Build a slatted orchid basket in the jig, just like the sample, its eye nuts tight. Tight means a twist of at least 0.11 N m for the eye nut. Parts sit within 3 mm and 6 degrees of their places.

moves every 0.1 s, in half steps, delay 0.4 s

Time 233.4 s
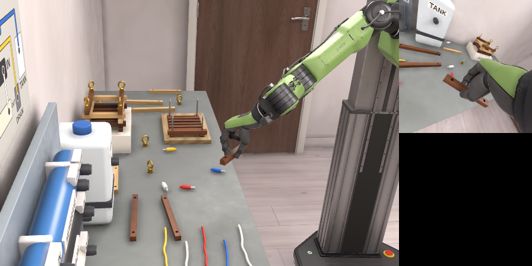C525 R532650552494600503414494551012t515536624i522563627m505563627r490540566e583615605

B505501490
B508501478
R498500504 B511500465
B514500455
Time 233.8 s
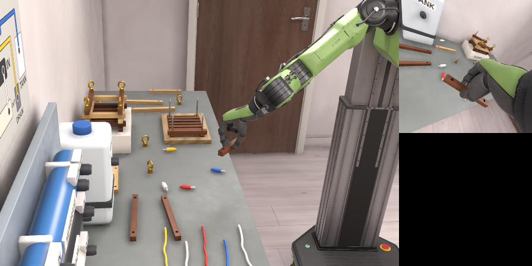C525 R531650562494600503414494551012t515536624i522563627m505563627r490540566e582615616

B518500446
R499500498 B520500438
B522499430
B523499424
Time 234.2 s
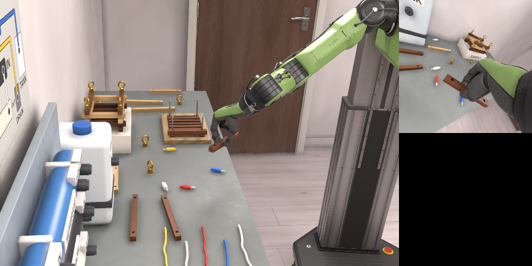C525 R523650570494600504418493557012t515536624i522563627m505563627r490540566e579615619

R498500504500500500500 B525499420
B526499417
B526498415
B526498415
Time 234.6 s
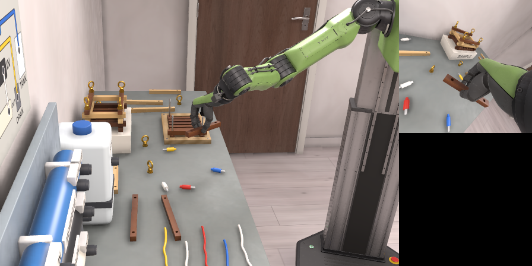C525 R506650593495600505430493571012t515536624i522563627m505563627r490540566e571615631

B525498419
B524499423
B523499428
R503498499 B521499434
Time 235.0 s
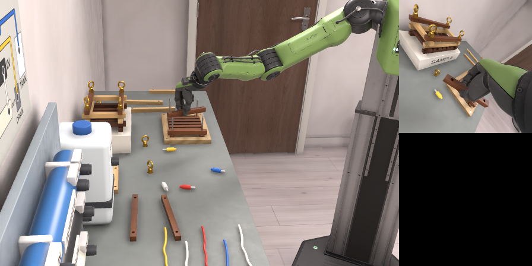C525 R492651627497600506449493586012t515536624i522563627m505563627r490540566e564615648

B518499441
B515499452
R502498501 B512499463
B508500473
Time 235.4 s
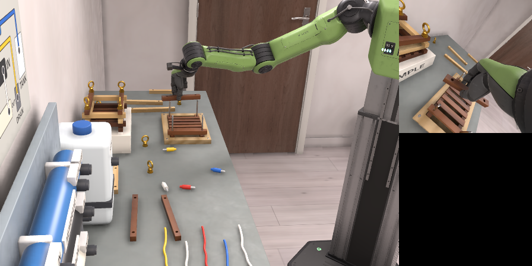C525 R486651660498600506469493595012t515536624i522563627m505563627r490540566e561615665

R501498496 B505500485
R503500496
R503500496
hold
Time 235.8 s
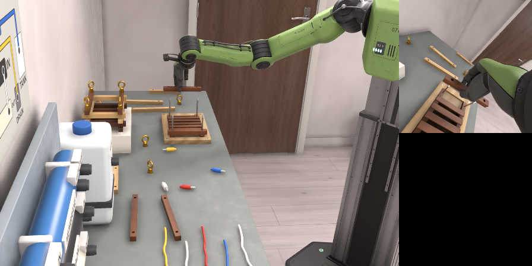C525 R486651681499600507482493598012t515536624i522563627m505563627r490540566e561615677

hold
hold
R502516502
R503532505500502498500
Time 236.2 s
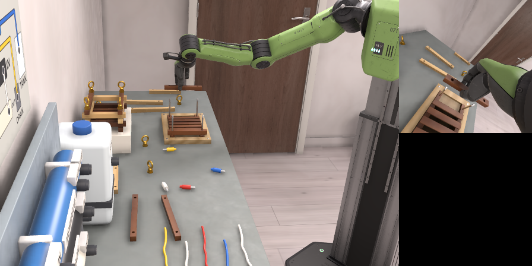C525 R487651683499600507483493598012t515536624i522563627m505563627r490540566e561615679

R505538505498504498500
R504530503
R504518503
R502508502500500500500
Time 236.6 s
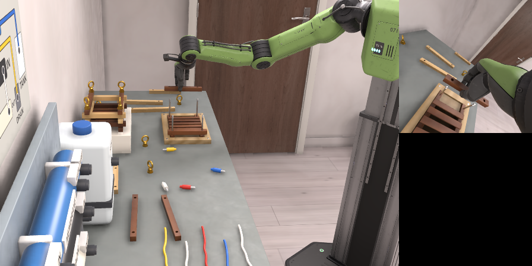C525 R487653683499600507483493598012t515536624i522563627m505563627r490540566e562615679

hold
R500500500
hold
hold
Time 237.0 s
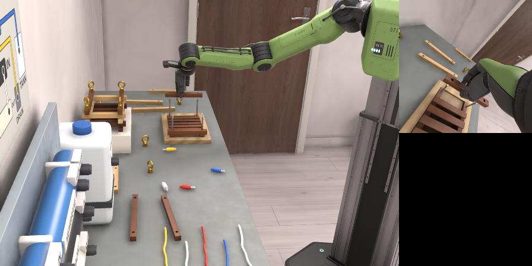C525 R487658684500600506485494599012t515536624i522563627m505563627r490540566e562617678

hold
hold
hold
R502498500
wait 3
R502502502500502498500
R503506507
hold
R502504502
R500504500
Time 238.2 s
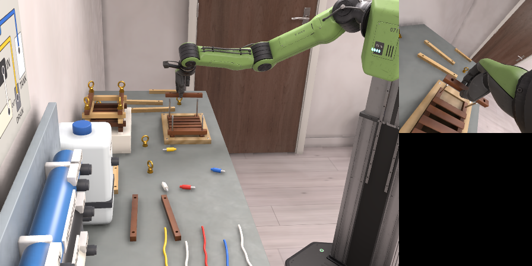C525 R488659684500600506485494599012t515536624i522563627m505563627r490540566e562617678

R500510498
R500512498
R500512500
R500508500500500500500
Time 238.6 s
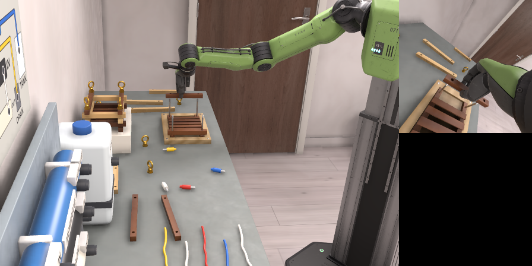C525 R488660685501600507486494599012t515536624i522563627m505563627r490540566e562617678

hold
hold
hold
hold
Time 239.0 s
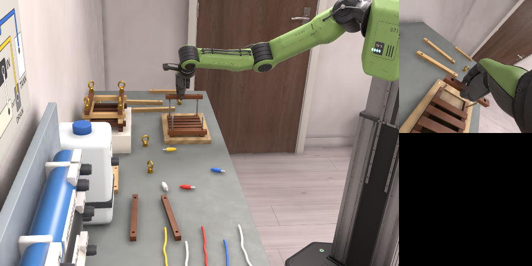C525 R488661685501600506486494599012t515536624i522563627m505563627r490540566e563617678

R500498500
R500492500
R500488500
R500486498
R502488498
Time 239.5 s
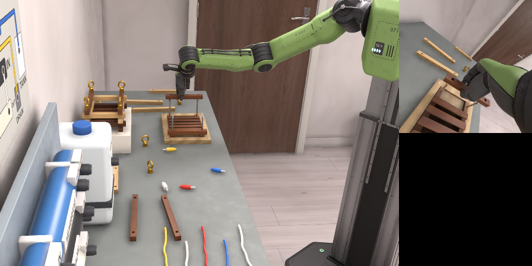C525 R488662685501600506486494599012t514536624i522563627m505563627r490540566e563618678

hold
hold
hold
R500498500500500500500
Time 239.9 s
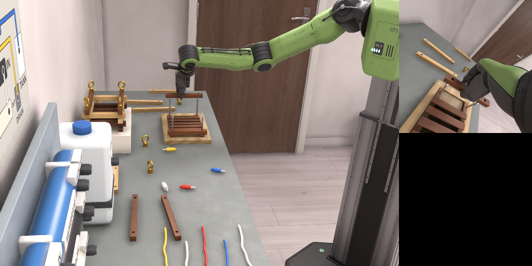C525 R488660685501600506486494599012t514536624i522563627m505563627r490540566e562617678

hold
hold
hold
R500506500
R500512500500498500500
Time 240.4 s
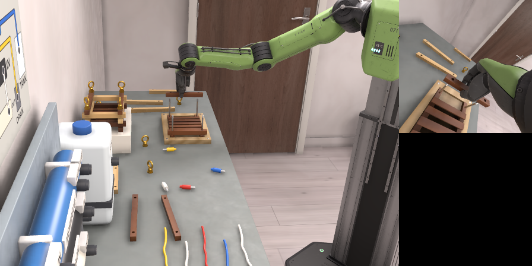C525 R488659685501600507486494599012t514536624i522563627m505563627r490540566e562617678

R500514500
R500512500
R500512498500500502500
R500512498
hold
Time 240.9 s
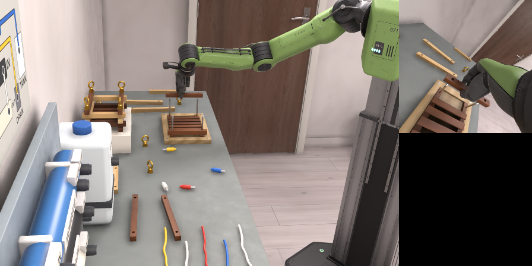C525 R488660685501600507485494599012t514536624i522563627m505563627r490540566e563617678

hold
hold
hold
hold
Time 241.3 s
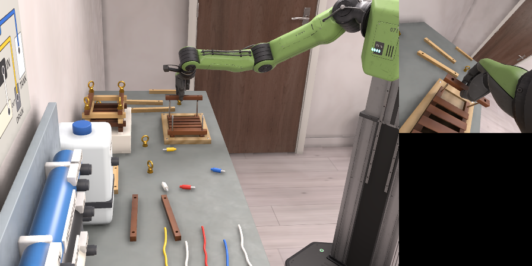C525 R488663685500600506485494599012t514536624i522563627m505563627r490540566e563618678

R500516500
R502532500498500500500
R502544500498500502500
R500548500498500502500
R500548500496500501500
R500546500496500501500
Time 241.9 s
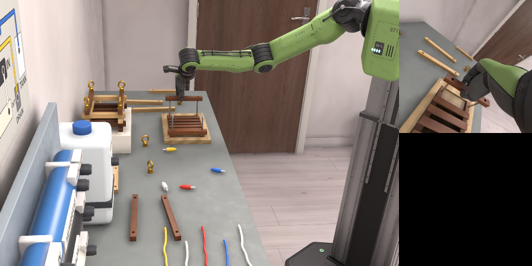C525 R488664685500600506485494599012t514536624i522563627m505563627r490540566e563618678

R500538500
R502528500498500502500
R502514500
R500506498
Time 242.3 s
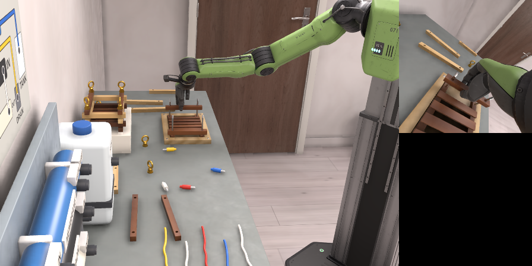C525 R488674685500600504485496599012t515536624i522563627m505563627r490540566e564621676

Rt500505499
hold
Rt500504499i500497499m500497499
R500504498t500501500i500499500m500499500
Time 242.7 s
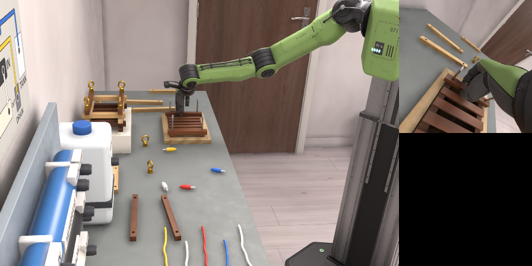C525 R488680685499600502485498599012t515536624i522563627m505563627r490540566e565622675

R500502498t500499500i500501500m500501500
R500500498t500498500i500502500m500502500
R500494498t500496500i499503500m500503500
R500480498502500500500t500494500i499504499m500504499
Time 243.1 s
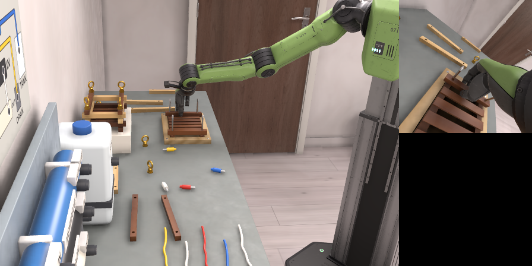C525 R488680685499600501485498599012t514536624i522563627m505563627r490540566e565622675

R500462500504500501500t500487500i500507499m500507499
R502440500504502499500t501489500i502505499m501505498
R500422500505502497500t501494500i502502500m501502499
R498410498505500497500
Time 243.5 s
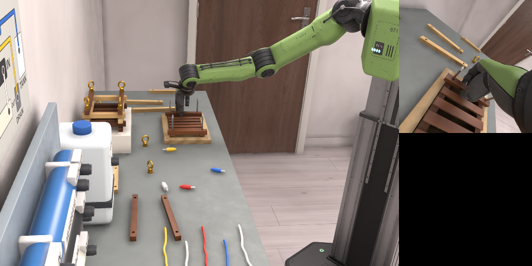C525 R488679685499600502485498599015t514536624i522566627m505565627r490540566e565622675

R496410497505496497500m501499500
R489426492503484496500
R482448488501474494500
R478470485501468494500
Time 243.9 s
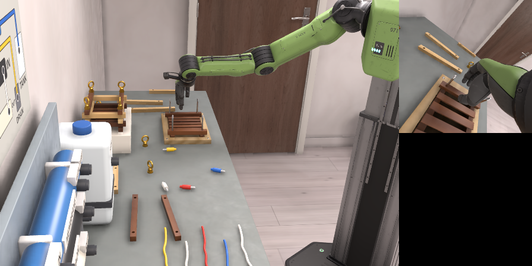C525 R488668684499600505486495599033t515523624i523571626m505571625r490540566e564619677

R479482483501468496500
R480490486503472496500
R482492488502476498500
R489494492
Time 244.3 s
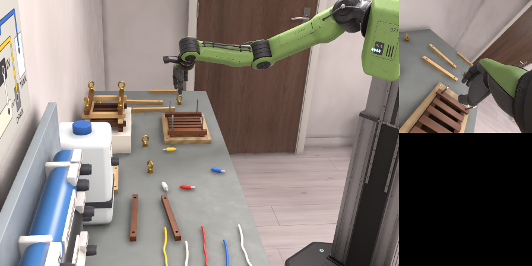C525 R486652683501600507475493597032t515523624i523571626m506570625r490540566e561615679

R497496495500496500500
hold
hold
R500502498 B501500499
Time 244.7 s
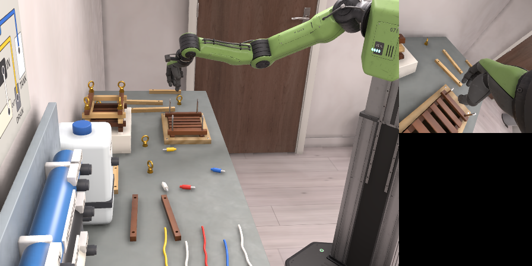C525 R481650680502600509456493589032t515523624i523571626m506570625r490540566e561614679

B507500494
B519500485
B532499474
R494502497 B544499465
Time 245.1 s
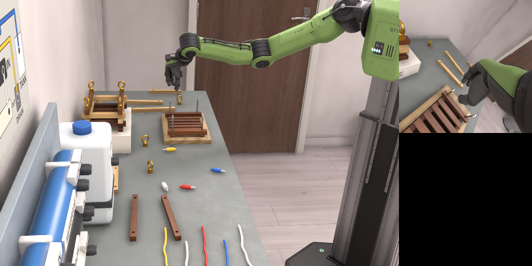C525 R481649680502600509454493588032t515523624i523571626m506570625r490540566e561614679

B554498458
B561497454
B564497451
R498502502 B563497453
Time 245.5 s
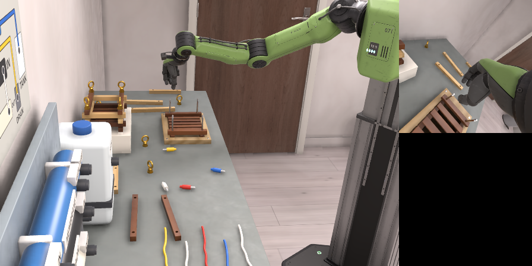C525 R477649683502600509458493591032t515523624i523571626m506570625r490540566e557614678

B559497455
B553498460
B544498468
R504498500 B533499476
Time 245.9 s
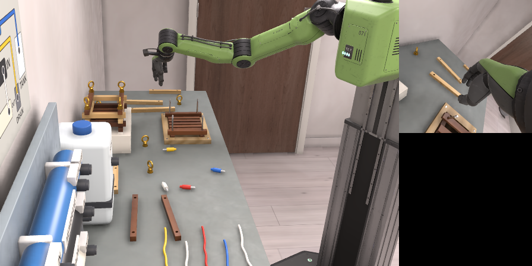C525 R464649693504600509471493595032t515523624i523571626m506570625r490540566e545614677

B520499486
R504496498
hold
hold
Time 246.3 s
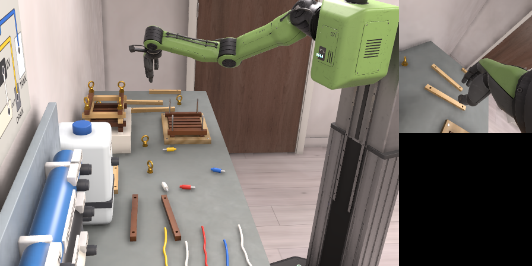C525 R456649703505600508482493598032t515523624i523571626m506570625r490540566e533614678

hold
hold
hold
hold
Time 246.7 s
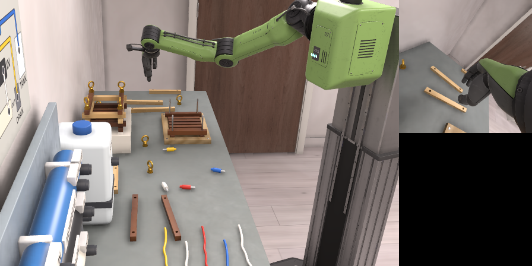C525 R454649703505600508483493598032t515523624i523571626m506570625r490540566e530614678

hold
R500524502500500500500i500498499m500499499
R501552506t500505499i500495499m500497499r500500499
R501578508498500502500t500502500i500498500m500499500r500500499
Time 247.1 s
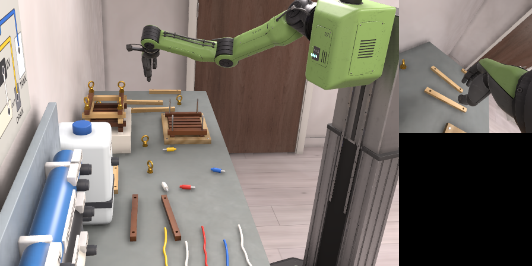C525 R454649703505600508483493598032t515523624i523571626m506570625r490540566e530614678

R501588508496498502500t500503500i500499500m500499500
R501592508496498502500t500499501i500501501m500500501r500500501
R501588508494496505500i500501500
R501578506494496505500
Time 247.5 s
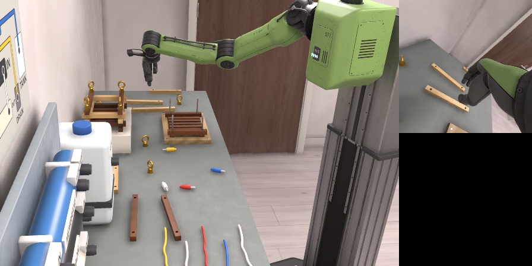C525 R454656704505600507483494598027t515526624i523568625m506568625r490540566e531616677

R500566502494496505500
R500548500
R502532500498498502500
R502516500
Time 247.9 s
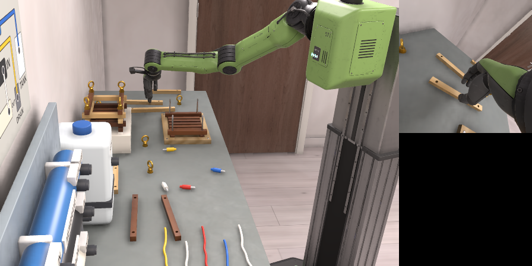C525 R455675706503600504482497598028t515525624i523568626m506568626r490540566e532620675

R500506500
hold
R500500498500500500500
hold
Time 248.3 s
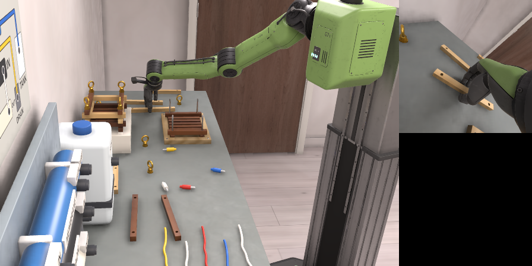C525 R455685706501600501480499598028t515525625i523569625m506568626r490540566e533622672

hold
R500498500t500506500i498497500m498497500
hold
Rt500507500i499497500m498497500
Rt501506500i500497500m499497500
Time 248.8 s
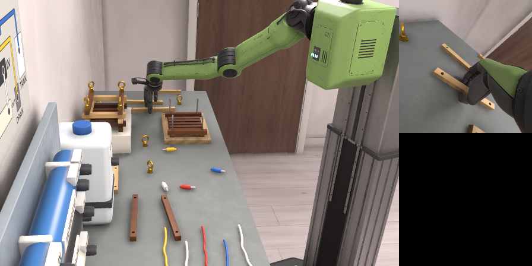C525 R455685706501600501480499598028t515525625i523569625m506568626r490540566e533622672

Ri500497500m499497500
Ri500497500m500497500
Ri500497500m500497500
Rt500503499i499497500
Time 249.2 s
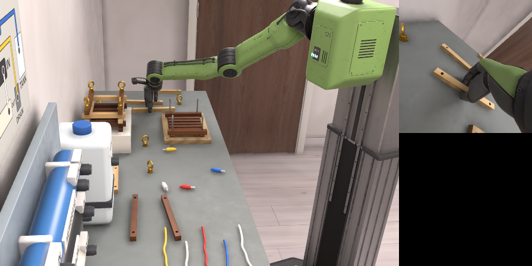C525 R455685706501600501480499598018t515532625i522565625m504565626r490540566e533622672

Ri499497500m501497500
Rt499504499m501496500
Rt499505499
Rt499506498i500497500m500494498
Rm499494497
hold
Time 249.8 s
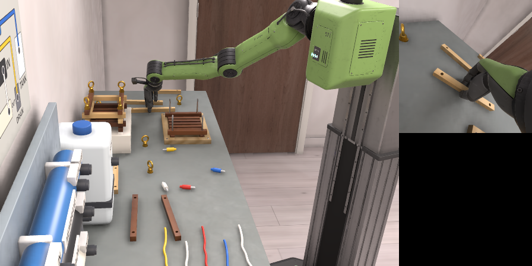C525 R455685706501600501480499598013t516534625i521562626m504562626r490540566e533622672

hold
hold
R500500500
hold
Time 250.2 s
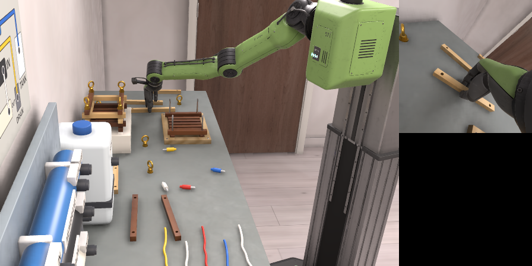C525 R455685706501600501480499598012t515534625i521562627m504561627r490540566e533622672

hold
R498476498502502500500
R496448498504502498500
R491422495506500497500
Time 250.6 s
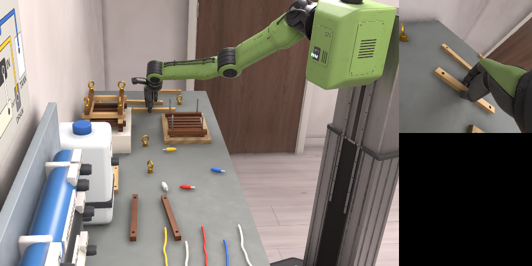C525 R455685706501600501480499598012t515534625i521562627m503560626r490540566e533622672

R487408489504498496500
R480400480502494496500
R476402470500490496500
R473406461498484496500
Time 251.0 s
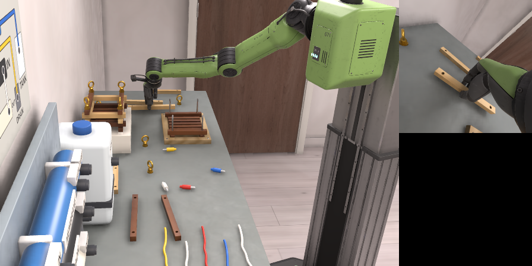C525 R454680706501600502480498598012t515534624i521562627m503560626r490540566e533621673

R471408455496480496500
R466412448494476499500
R463418442494474501500
R461422440494470501500
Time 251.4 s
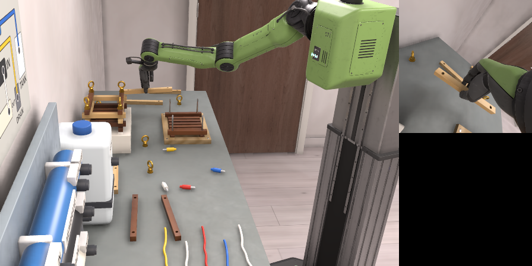C525 R450660702503600504476497597012t515534624i521562627m503560626r490540567e530617675

R459422438494468501500
R459424438494466503500
R461424438496466504500
R462428436499464506500
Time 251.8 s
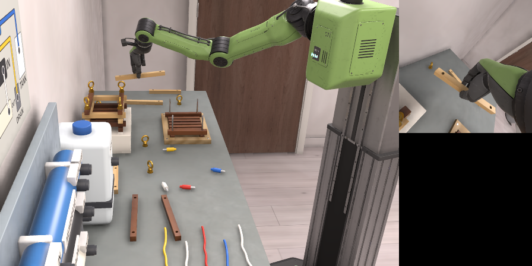C525 R444642691504600502460500592012t515534624i521562627m503560626r490540567e524612671

R465440438501466506500
R474480449502472504500
R482518466504482502500
R490526481502490502500
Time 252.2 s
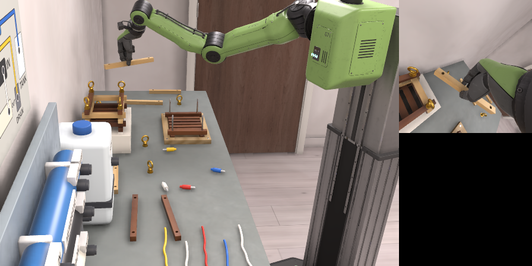C525 R435626678503600499439502579012t515534624i521562627m503560626r490540567e517606664

hold
hold
hold
hold
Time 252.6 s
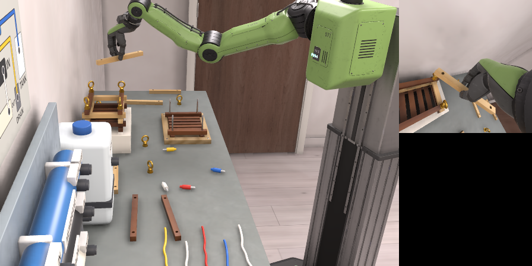C525 R430620667500600501424499565012t515534624i521562627m503560626r490540567e515605659

hold
hold
hold
hold
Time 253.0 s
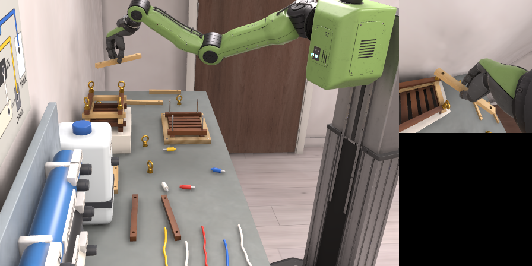C525 R429622667499600501423499564012t515534624i521562627m503560626r490540567e515606659

B499500502
B495500507
B490500515
B485500521
R504498498 B480500527
B476499533
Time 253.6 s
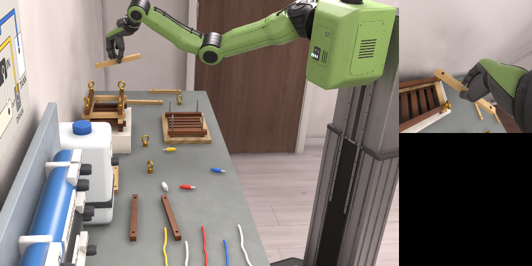C525 R429622666499600501423499564012t515534624i521562627m503560626r490540567e515606658

B471499540
B467499545
R502498498 B463499552
B459499559
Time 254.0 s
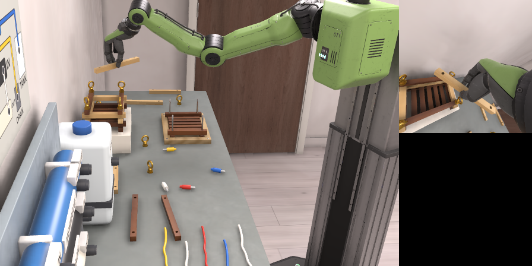C525 R431622652499600501418499557012t515534624i521562627m503560626r490540567e517606653

B456498566
B454498571
B451497575
B449497579
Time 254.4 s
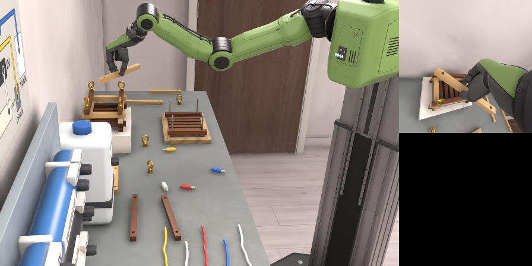C525 R438622629499600500410499543012t515534624i521562627m503560626r490540567e522606644

R502498501 B448497582
B447496584
R499500497 B446496586
B447496584
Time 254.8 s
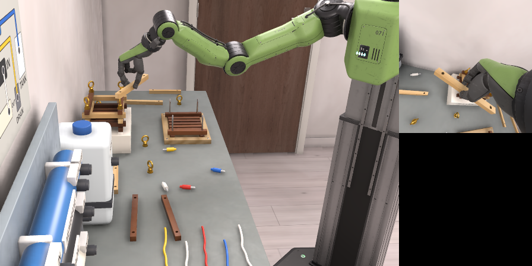C525 R455622599499600500403499523012t515534624i521562627m503560626r490540567e533606632

R500500500500500500500 B447496583
B448496582
B449496580
B452496576
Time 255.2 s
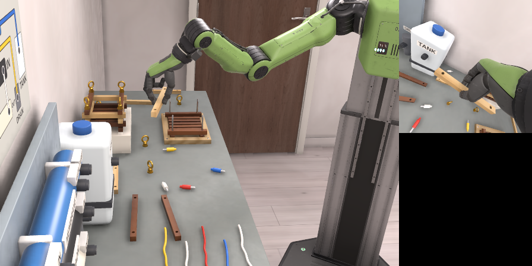C525 R481622569499600500400499498012t515534624i521562627m503560626r490540567e548606621

B454497572
R499500498 B457497566
R497500500 B460497562
B464497557
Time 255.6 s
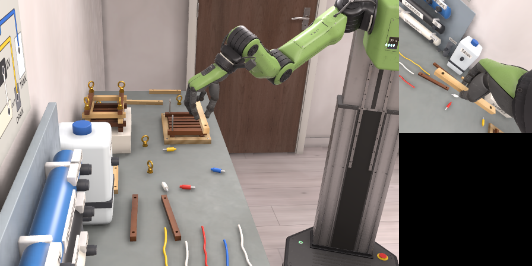C525 R516622546499600500404499471012t515534624i521562627m503560626r490540567e570606613

R499500498 B468498549
B473498541
R497500499 B477499533
B482499527
